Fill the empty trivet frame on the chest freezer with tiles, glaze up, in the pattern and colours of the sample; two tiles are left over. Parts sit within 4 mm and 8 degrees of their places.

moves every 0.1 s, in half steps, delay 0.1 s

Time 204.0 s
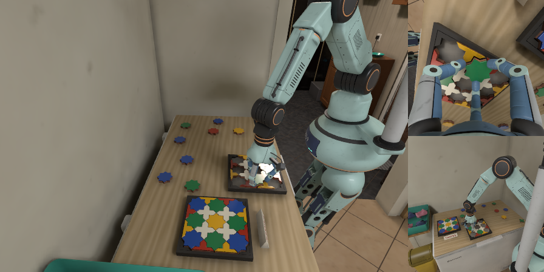C532 R545635396500600500401500511047t500469647i527516647m472516646e589505429

Rt500495500i504503500m495503500
Ri504502500
hold
Ri502501500
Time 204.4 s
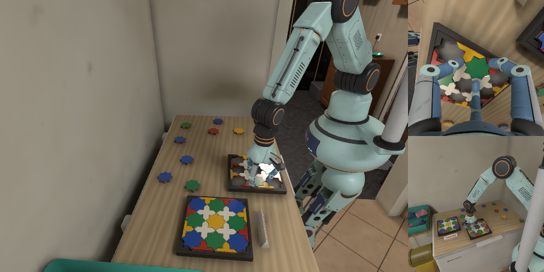C532 R545635396500600500401500511055t500465647i530518646m469518646e589505429

hold
Ri501501500m499501500
hold
Ri501500500
Ri500499500
R500500500t500494499i505503500m494503500
R500492500i506503500m493504500
R496484500
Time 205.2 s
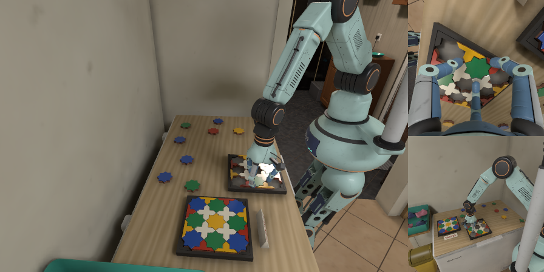C532 R545635396500600500401500511061t500462647i533519646m466519646e589505429

R472486500500494500500t500498500i501501500m500501500
R444494500500490500500m502499500
R419498500500488500500
R404500498500488500500
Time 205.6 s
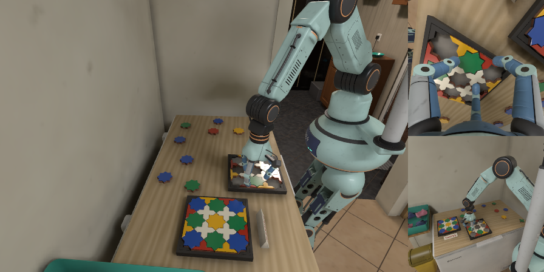C532 R539632396500600500400500507070t500458646i537522646m462522646e587506430

R400500498500488500500
R399502499499488502500
R399502499499488502500
R396502500499488502500
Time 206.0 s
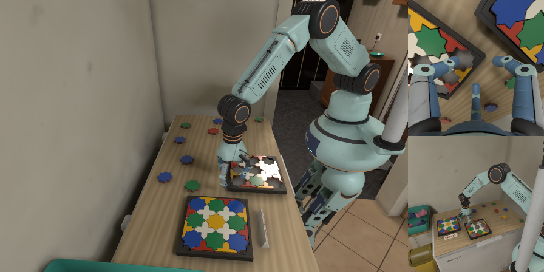C532 R518632396500600500400500498069t500458646i537522646m463521646e578517430

R399502499499488502500
R403504497501488503500
R423512497501490503500
R445518499499494502500
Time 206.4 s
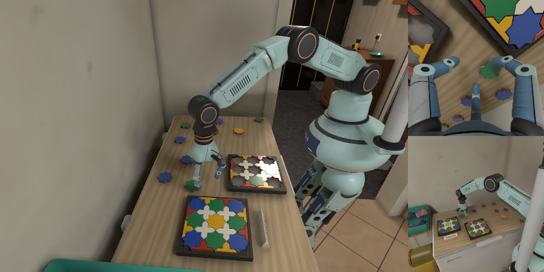C532 R496633396501600500401501488069t500458646i537522646m463521646e567535430

R470516499
R491512499
R500506500
hold
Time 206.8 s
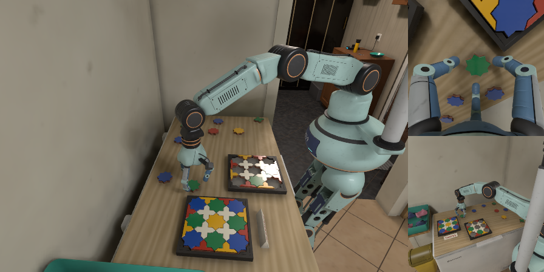C532 R489636396500600500401500486069t500458646i537522646m463521646e564546429

hold
hold
hold
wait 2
R498510499t500505500i496497500m504498500
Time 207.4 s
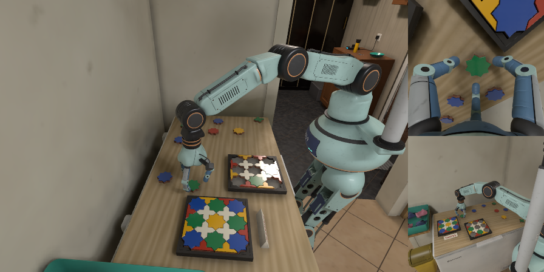C532 R489636396500600500401500486069t500458646i537522646m463521646e564545429

R498518499503498499500
R500520500t500505500i496497500m504498500
R500516500500500500500t500505500i496498500m504498500
R500510500t500505500i496498500m504498500
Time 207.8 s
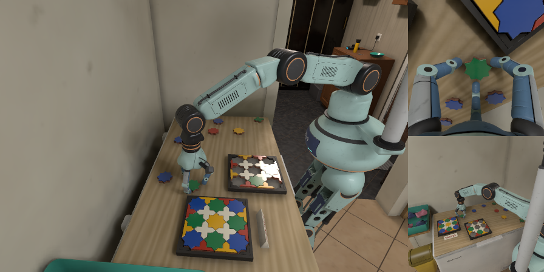C532 R489640396500600501401500485060t500463647i533519646m467519647e563548429

Rt500505500i496498500m504498500
Rt500505500i496498500m504498500
Rt500505500i496498500m504498500
Rt500505500i496498500m504498500
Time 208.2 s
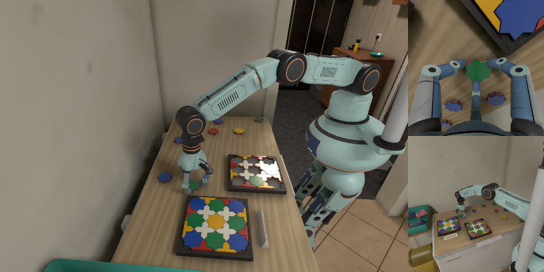C532 R489641396500600500401500485049t500469647i528517647m472517646e563549429

Rt500501500i498499500m501499500
Rt500504498i494496498m506496498
hold
Rt500506498i493495498m507496498
Ri494496498
R500496500
R500482500m506496498
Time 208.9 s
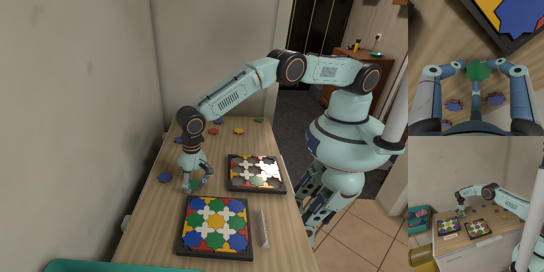C532 R489641396500600500401500485046t500470646i527516647m473516646e563549429

R503468502500502500500
R528458512500506500500
R554456522500512500500
R577468531500514500500
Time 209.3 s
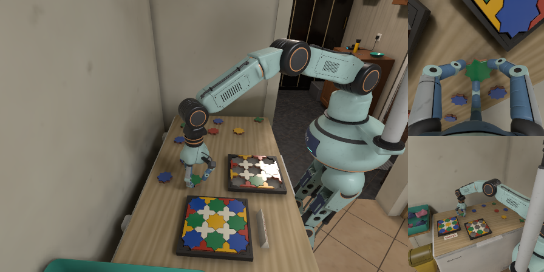C532 R492634398500600500401500488046t500470646i527516647m473516646e565541430

R591486534500514500500
R595496536501514498500
R595500536501514498500
R595502536501514498500
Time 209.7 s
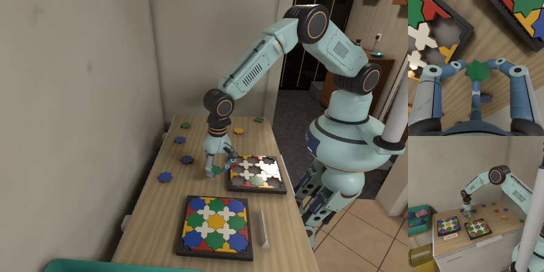C532 R512631405499600500400499499046t500470646i527516647m473516646e574519434

R590500536501512498500
R577502531501510498500
R557506521501508498500
R528508512
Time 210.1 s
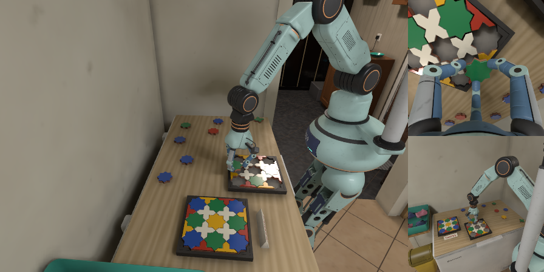C532 R530631412499600500400499508046t500470646i527516647m473516646e583506438

R507510504
hold
hold
hold
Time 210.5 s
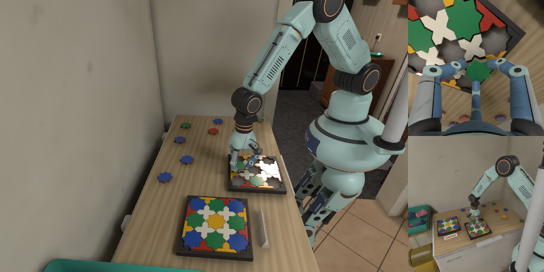C532 R532633413500600501400499509046t500470646i527516647m473516646e584505438

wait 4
R500502500
R501504498498500499500
R501506498
R500508500
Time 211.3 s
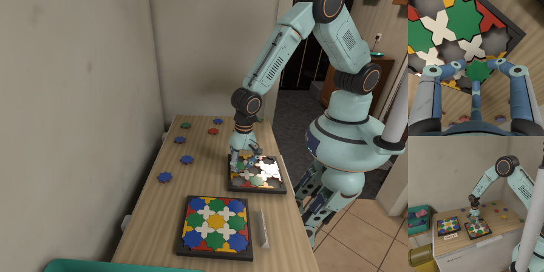C532 R532633412500600500400500509046t500470646i527516647m473516646e584506438

R500508500
R500508500
R500506500
hold
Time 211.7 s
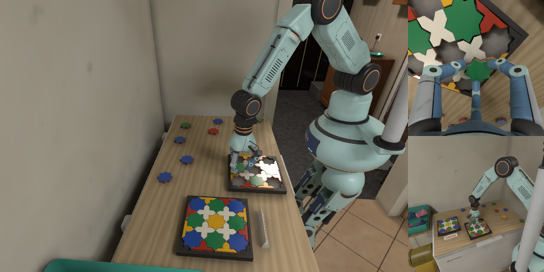C532 R532635412500600500400500509046t500470646i527516646m473516646e583507438

hold
Rt500503499i497498499m503498499
Rt500499500i499500500m500500501
Rt500498500i502501500m498501500
Rt500496500i504502500m496502500
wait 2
Ri502501500
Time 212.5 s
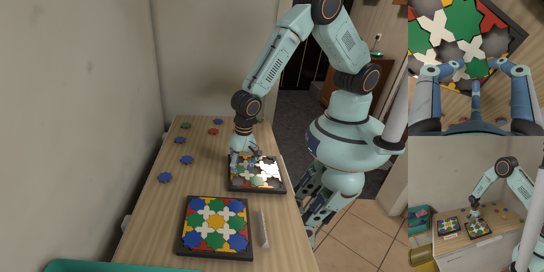C532 R532635412500600500400500509052t500466647i530517646m470517646e583507438

Ri502501500m498501500
hold
Rm498502500
hold
Ri501501501
hold
R500496500t500492500i507505501m493504501
R500488500i509505500m495502500
R487486506i505503500m497501500
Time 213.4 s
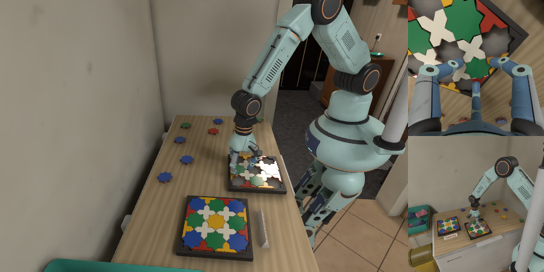C532 R532635413500600500400500509060t500464647i533520647m466520646e583507438

R463490516500496500500i500500499
R437496526501492498500i498499500
R418500534500490500500
R409502538500492500500i499499500
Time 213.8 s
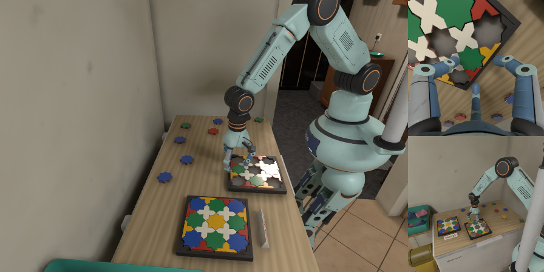C532 R525632416501600500400501506069t500458646i537522647m463521646e580508440

R409500538500492500500
R409500538501492503500
R411500539501492503500
R410502536500492500500
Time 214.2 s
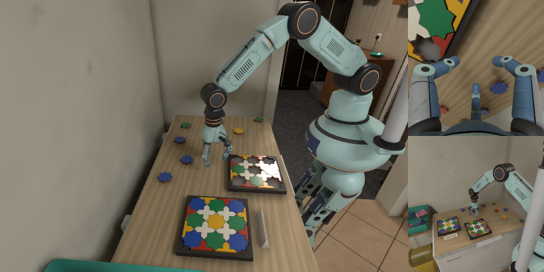C532 R505633424501600500400501500069t500458646i537521647m463521646e571518444

R410504536500492500500
R421510533501492503500
R441514526501494503500
R463516516
